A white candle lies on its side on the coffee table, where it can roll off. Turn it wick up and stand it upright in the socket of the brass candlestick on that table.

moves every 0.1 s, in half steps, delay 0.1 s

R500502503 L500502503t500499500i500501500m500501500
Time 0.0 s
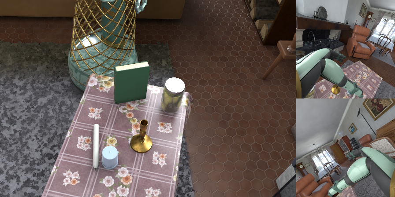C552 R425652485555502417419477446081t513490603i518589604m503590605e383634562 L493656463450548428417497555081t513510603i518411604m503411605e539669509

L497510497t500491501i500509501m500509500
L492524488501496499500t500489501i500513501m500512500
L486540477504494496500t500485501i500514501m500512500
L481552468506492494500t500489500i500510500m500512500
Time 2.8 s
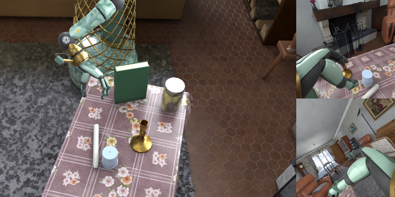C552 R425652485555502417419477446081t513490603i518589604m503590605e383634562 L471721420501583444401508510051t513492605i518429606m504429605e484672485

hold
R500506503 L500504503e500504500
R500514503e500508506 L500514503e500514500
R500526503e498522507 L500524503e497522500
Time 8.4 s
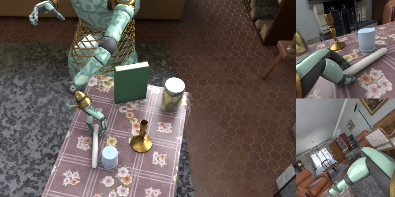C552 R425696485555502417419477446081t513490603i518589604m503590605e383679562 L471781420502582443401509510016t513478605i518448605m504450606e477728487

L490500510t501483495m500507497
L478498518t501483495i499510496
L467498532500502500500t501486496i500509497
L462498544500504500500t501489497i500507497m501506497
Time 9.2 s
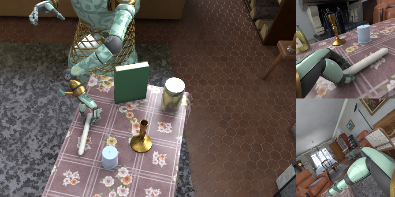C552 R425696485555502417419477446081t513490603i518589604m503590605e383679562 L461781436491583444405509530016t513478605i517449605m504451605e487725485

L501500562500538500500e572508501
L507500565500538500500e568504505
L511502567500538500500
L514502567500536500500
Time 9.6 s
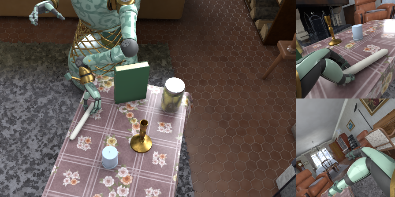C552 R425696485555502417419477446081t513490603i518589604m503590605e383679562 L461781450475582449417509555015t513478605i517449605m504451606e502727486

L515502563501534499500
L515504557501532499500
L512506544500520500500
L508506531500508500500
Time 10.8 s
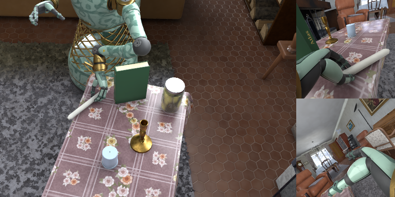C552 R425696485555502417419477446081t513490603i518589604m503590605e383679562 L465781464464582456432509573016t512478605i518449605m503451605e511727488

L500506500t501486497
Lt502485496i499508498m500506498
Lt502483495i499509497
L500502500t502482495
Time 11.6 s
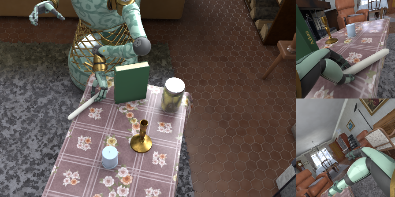C552 R425696485555502417419477446081t513490603i518589604m503590605e383679562 L465781464464582456432509573015t512478605i518450605m503451606e511726488

hold
hold
hold
Lt502483495
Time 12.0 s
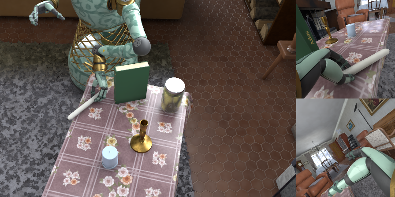C552 R425696485555502417419477446081t513490603i518589604m503590605e383679562 L465781464464582456432509573015t512478605i518450605m503451606e511726488

Lt501492498i500504499m500503499
L500502500t500501500i500499500m500499500
Lt500502500i500498500m500498500
Lt500503500i500497500m500497500
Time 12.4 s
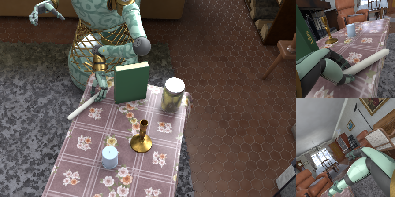C552 R425696485555502417419477446081t513490603i518589604m503590605e383679562 L465781464464582456432509573018t512480605i518448605m503450606e511726488

Lt500503500i500496500m500496500
Lt500507499i500491500m500488499
Lt501509500i500487500m500484499
Lt501506500m500486500
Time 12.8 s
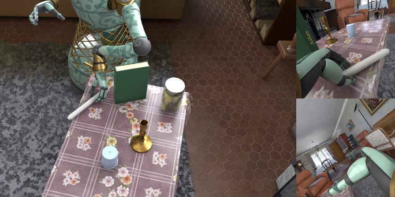C552 R425696485555502417419477446081t513490603i518589604m503590605e383679562 L465781464464582456432509573033t512486604i518440605m503440605e511726488

Li500493500m500492500
Lm500498500
hold
hold
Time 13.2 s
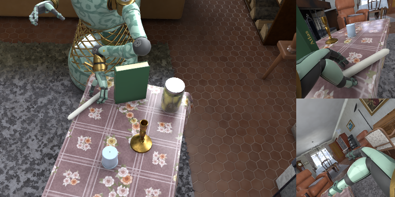C552 R425696485555502417419477446081t513490603i518589604m503590605e383679562 L465781464464582456432509573043t513489605i518433605m503433605e511726488

hold
hold
L500502500503500497500
L499502499510498493500
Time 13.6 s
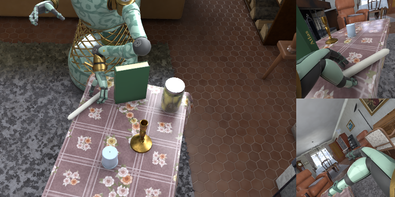C552 R425696485555502417419477446081t513490603i518589604m503590605e383679562 L465781464465583457432509573043t513489605i518433605m503433605e511726488

L496498496517496486500
L493494493523496481500
L490496493526494478500
L489496491526494478500
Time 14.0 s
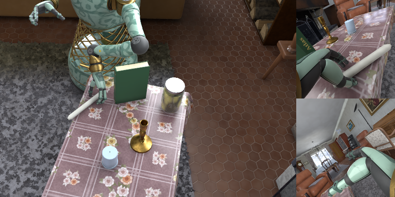C552 R425696485555502417419477446081t513490603i518589604m503590605e383679562 L464781463478593470430506571043t513489605i518433605m503433605e507723486

L488496487527494480500
L486498485527494480500
L485500484528496477500
L483500483528496477500
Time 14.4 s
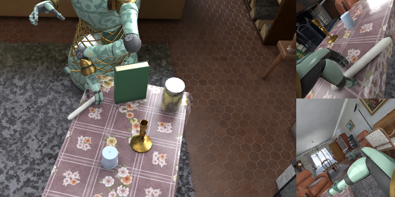C552 R425696485555502417419477446081t513490603i518589604m503590605e383679562 L462780460495599490428503570043t513489605i518433605m503433605e498720485

L482502481527494480500
L482502481527494480500
L481504480526494478500e436508505
L482504478526496478500
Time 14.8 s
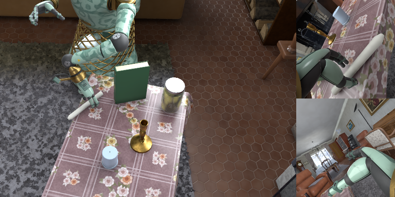C552 R425696485555502417419477446081t513490603i518589604m503590605e383679562 L458781456511599512425500567043t513489605i518433605m503433605e485721485

L485504481523496481500
L488504484519496485500
L492504491510498490500
L497502497
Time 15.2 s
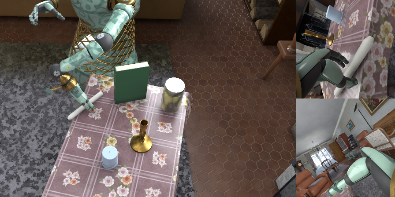C552 R425696485555502417419477446081t513490603i518589604m503590605e383679562 L455781454522594527424499565043t513489605i518433605m503433605e472725488

hold
hold
hold
hold
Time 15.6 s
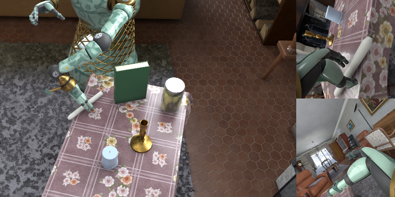C552 R425696485555502417419477446081t513490603i518589604m503590605e383679562 L455781453522594527424500565043t513489605i518433605m503433605e471725489

L501500501
L501498501
hold
hold
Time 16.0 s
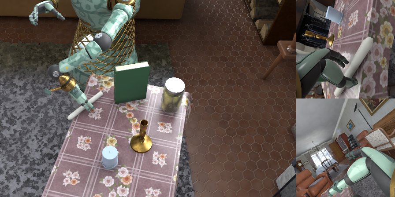C552 R425696485555502417419477446081t513490603i518589604m503590605e383679562 L456781453522594526424500565043t513489605i518433605m503433605e472724488

Lt500498500i500501500
L500504503500498500500t500494500i500505500m500505500
L500508503
Lt500495500i500505500
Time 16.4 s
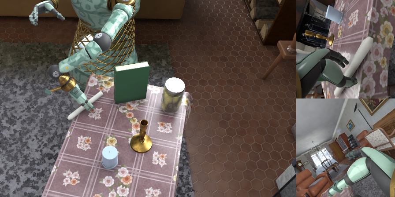C552 R425696485555502417419477446081t513490603i518589604m503590605e383679562 L455782453522594527423500564036t513485605i518437605m503436605e471725489

L501504501t500495500i500505500m500505500
Lt500496500i500505500m500505500
Lt500496500i500505500
L500502503t500495500i500505500m500505500
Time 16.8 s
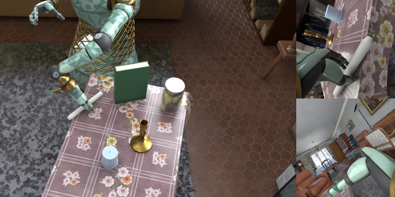C552 R425696485555502417419477446081t513490603i518589604m503590605e383679562 L456782453522594527423500564026t513480605i518442605m503441605e471725489

Lt500495500i500505500m500505500
Lt500495500i500505500
Lt500495500i500505500m500505500
Lt500500499i500506500m501500500
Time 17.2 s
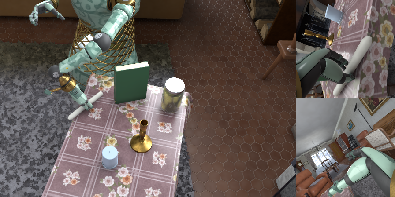C552 R425696485555502417419477446081t513490603i518589604m503590605e383679562 L456782453522594527423500564019t513477605i518446606m503446605e471725489

Lt500493498i500504499m500501499
Lt501487496i500507497m500503498
Lt501481494i500510496m500505498
hold
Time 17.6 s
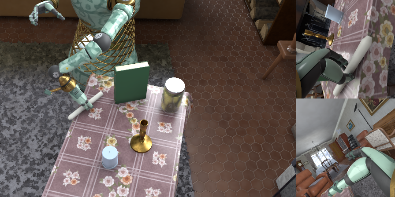C552 R425696485555502417419477446081t513490603i518589604m503590605e383679562 L456782454522594527423500564016t513475604i518447605m503446605e471725489

Lt501484495
L500500500
L501486501497500500500
L501466501494498500500t501487496i499509497
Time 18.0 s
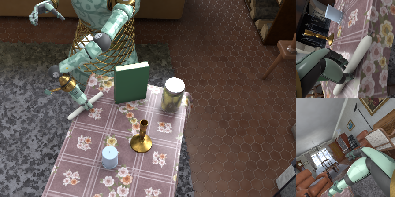C552 R425696485555502417419477446081t513490603i518589604m503590605e383679562 L456781454522594526423500564016t513475604i519447605m503446605e472724488

L500446500489494500500t501489497i499507498m500504499e510452493
L501432499482492501500i499508498e510436496
L506418494474490502500t501487496i499509497m500505498e513424499
L509408489470488501500t502485495i499511496e505416509
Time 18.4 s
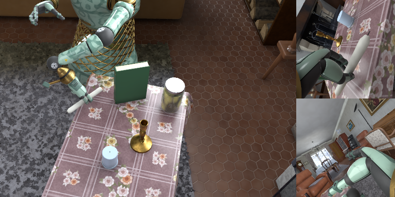C552 R425696485555502417419477446081t513490603i518589604m503590605e383679562 L456766452520597514420508559016t513475604i518447605m503446605e475712487

L512406483467486501500t502484495m501506498e501420516
L513410479465486500500m501505498e498426521
L519416476465486500500e496432525
L523420472467486501500e495442527
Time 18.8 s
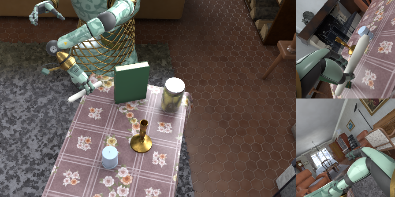C552 R425696485555502417419477446081t513490603i518589604m503590605e383679562 L459747447519598491414521547016t513475604i518447605m504446605e476696491

L529426470467486501500e501456521
L532434467465486500500
L536442466465486500500
L541446464465486500500
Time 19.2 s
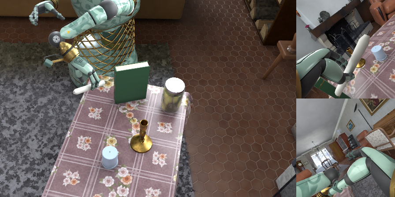C552 R425696485555502417419477446081t513490603i518589604m503590605e383679562 L466731438520593469410529531016t513475604i518447605m504446605e478689494

L545452466465486500500
L549458465465486500500
L553466466465486500500
L555472468465486500500
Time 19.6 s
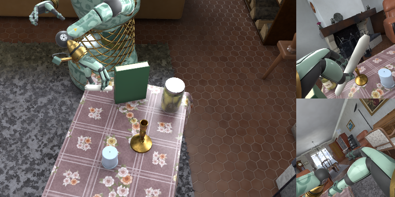C552 R425696485555502417419477446081t513490603i518589604m503590605e383679562 L477721429523582448407534512016t513475604i518447605m504447605e482686495

L557478468466486502500e523506492
L559482469466488502500
L560488470466486499500
L559492475466486499500
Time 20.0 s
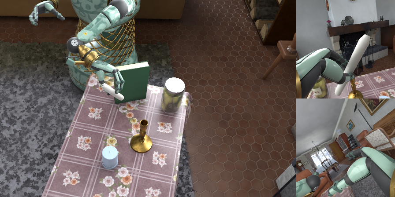C552 R425696485555502417419477446081t513490603i518589604m503590605e383679562 L490717421529567432406534494016t513475604i518447605m504447605e487688493

L557498476465486500500
L554504479465486500500
L551508482465486500500t500489497i500507498m500503499
L546514484466488502500e520538481
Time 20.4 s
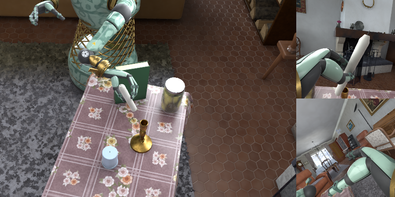C552 R425696485555502417419477446081t513490603i518589604m503590605e383679562 L502716415536547420408529475016t513475604i518447605m504446605e490692491

L539520488472490502500e540558476
L538524491479490501500e540564478
L530522497486494500500e526546487
L516520499e510524493
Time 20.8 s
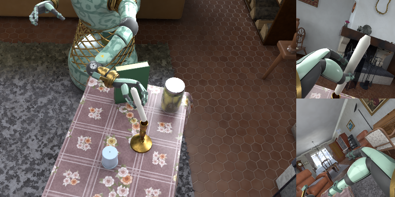C552 R425696485555502417419477446081t513490603i518589604m503590605e383679562 L510721412542534416409523465016t513475604i518447605m504446605e498704486

L504512502e502510496
L500504503500500500500
hold
hold
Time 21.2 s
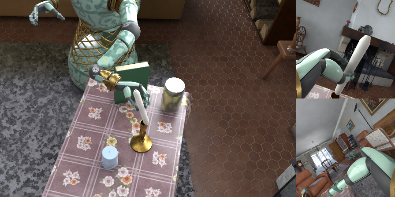C552 R425696485555502417419477446081t513490603i518589604m503590605e383679562 L511722411542534416409523465016t513475604i518447605m504446605e499706486

hold
hold
L498500504
Lt502489497
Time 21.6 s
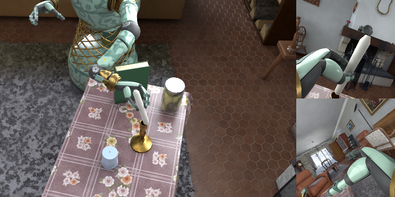C552 R425696485555502417419477446081t513490603i518589604m503590605e383679562 L511722412541534416409523465016t513475604i518447605m504446605e499706486

hold
hold
L501500504503500503500
L501500504506500506500
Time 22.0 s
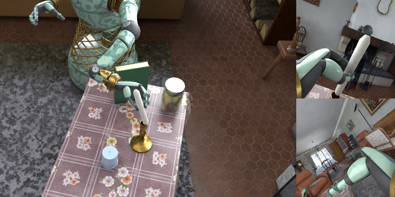C552 R425696485555502417419477446081t513490603i518589604m503590605e383679562 L511722412541535416409523465016t513475604i518447605m504446605e499706486

L503500503505498509500
L503502503504498507500
L501504504504500504500
hold
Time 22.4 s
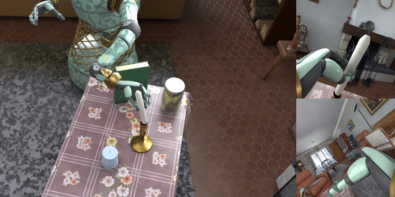C552 R425696485555502417419477446081t513490603i518589604m503590605e383679562 L511723412540540418408520465016t513475604i518447605m504446605e499705486

L500500503
hold
hold
L500504503
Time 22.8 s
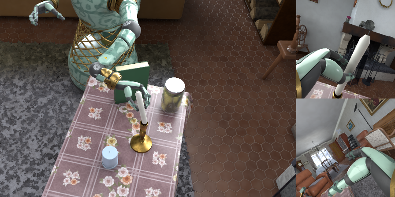C552 R425696485555502417419477446081t513490603i518589604m503590605e383679562 L511723412540541418408520465016t513475604i518447605m504446605e499705486

L501508501500500497500
L500508503
L497506503
L496506501
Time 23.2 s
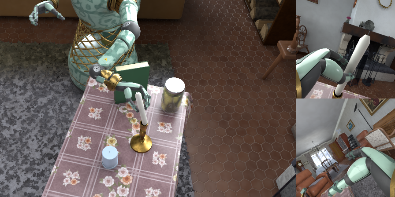C552 R425696485555502417419477446081t513490603i518589604m503590605e383679562 L511724411540540418409521465016t513475604i518447605m504446605e499706486

L496504501
L501504504498500507500
L510504507494500514500
L517504509492500518500e530498505
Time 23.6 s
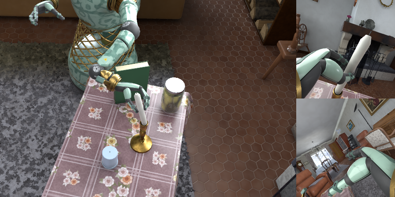C552 R425696485555502417419477446081t513490603i518589604m503590605e383679562 L511725412538541417408515465016t513475604i518447605m504446605e500706486

L520504509492500521500t502487496i499508497m500504499e537510504
L520504509492500521500t502485496i499509497e537510507
L520504509494500517500t502484495i499510497m500505499e531508506
L513504507495500510500
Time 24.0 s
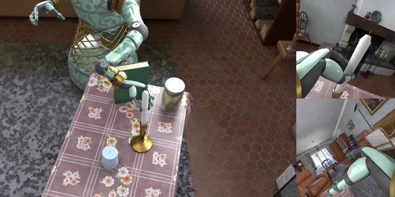C552 R425696485555502417419477446081t513490603i518589604m503590605e383679562 L515725413532541415406500465016t514475605i518447605m504446605e508708487

Lt501484495m500505498
hold
hold
L500504503t501480493i499513495m500506498
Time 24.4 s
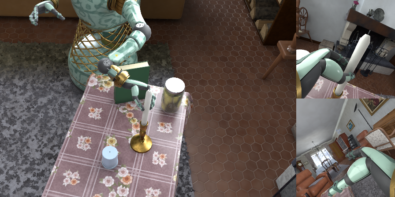C552 R425696485555502417419477446081t513490603i518589604m503590605e383679562 L516725413531541414406498465016t514475605i518447605m504447605e509708488

L500508503i499514495
L500512503t501479492m500507498e499508499
L500516503500500500500i499514495e500516497
L501518501
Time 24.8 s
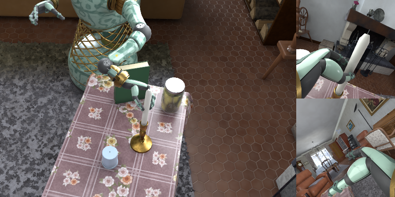C552 R425696485555502417419477446081t513490603i518589604m503590605e383679562 L516726414532540414406498465015t515474604i518447605m504447605e510711488

L500500500
hold
hold
hold
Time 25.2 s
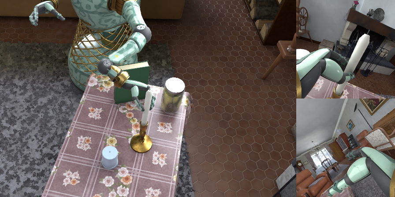C552 R425697485555502417419477446081t513490603i518589604m503590605e383679562 L516726413532541414406498465015t514474604i518447605m503446605e510711488

hold
hold
L500502503t500485495i499511496m500506498
L500506503
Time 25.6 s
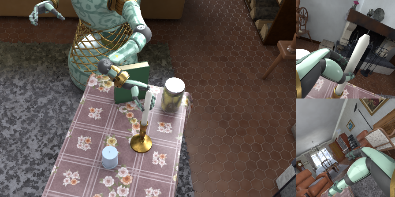C552 R425696485555502417419477446081t513490603i518589604m503590605e383679562 L516726413532541414406498465015t514474604i518447605m503446605e510710488

L500510503
L500514503t500482494i500512496
L501516501500500500500t500480493i500514495m501507497
L500518500t500479492
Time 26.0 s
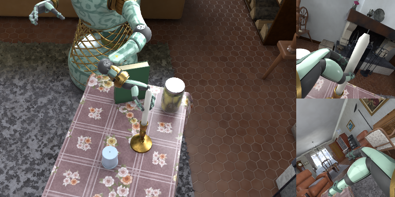C552 R425696485555502417419477446081t513490603i518589604m503590605e383679561 L516726414532540414406498465015t515475604i519447605m503447605e510711487

Lt499479492
Li498514495
hold
hold
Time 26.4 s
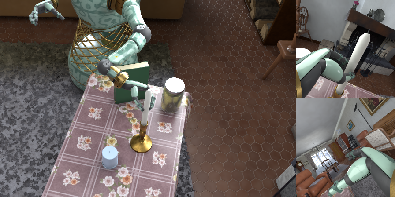C552 R425696485555502417419477446081t513490603i518589604m503590605e383679561 L515727414532540414406498465015t515474604i519447605m504447605e510711487

L501508501500500500500t498486496i499510497m500505499
L500502503t500497499i500502499m500501499
R501502501 L500502503500500500500t500501500i500499500m500499500
L500500503t500502500i500498500m500498500
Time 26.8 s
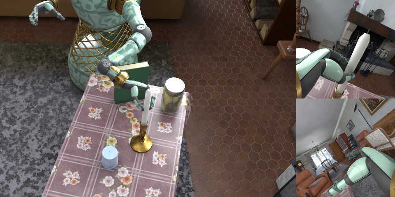C552 R425696485555502417419477446081t513490603i518589604m503590605e383679562 L515727414532540414406499465017t516476604i519446605m504446605e510711488

L500492503t500503500i500497500m500497500
L500480503t499505500i500495500m500494500e497494500
L498466504t498507500i499494500m500493500
L500454506t498505500m499495500
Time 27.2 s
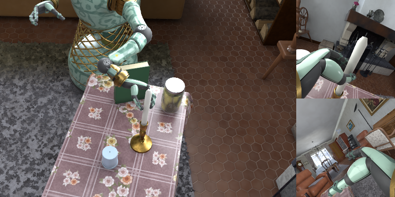C552 R425696485555502417419477446081t513490603i518589604m503590605e383679562 L515723414532540414406498465027t515480605i519441605m504440605e510710488

L500442506
L498436507t499501500
L498438507
L500446506t499500500e483462505
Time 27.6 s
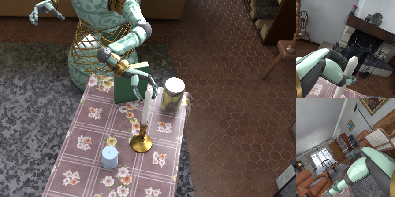C552 R425696485555502417419477446081t513490603i518589604m503590605e383679562 L515710415532540414406498465032t513483605i518439605m503438605e509704489

L500460506e484468504
L498472504e484474504
L500486503e487484501
hold
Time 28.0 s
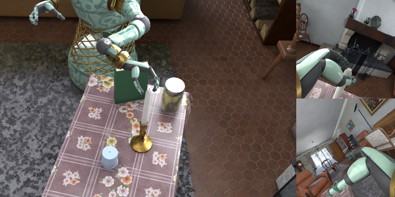C552 R425696485555502417419477446081t513490603i518589604m503590605e383679562 L515703415532540414406498465032t513483604i518439605m503438605e507700489

hold
hold
Lt500496500i500504500m500503501
Lt500495500i500505500m500504500
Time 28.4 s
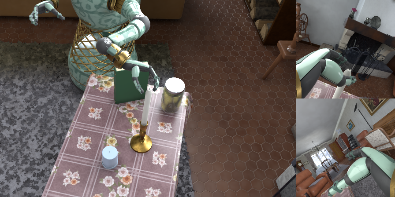C552 R425696485555502417419477446081t513490603i518589604m503590605e383679562 L515703415532540414406498465031t513483605i518439605m503438605e508700489

L498502504t500495500i500505500m500504500
Lt500495500i500505500m500505500
Lt500496500i500505500m500505500
Lt500496500i500505500m500505500
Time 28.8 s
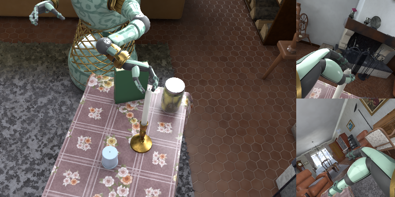C552 R425696485555502417419477446081t513490603i518589604m503590605e383679562 L515703415532540414406498465019t513477605i518446605m504444605e507700489

Lt500496500i500506500m500505500
Lt500496500i500506500m500505500
Lt500496500i500506500m500499500
Lt499500500i499506500m500499500
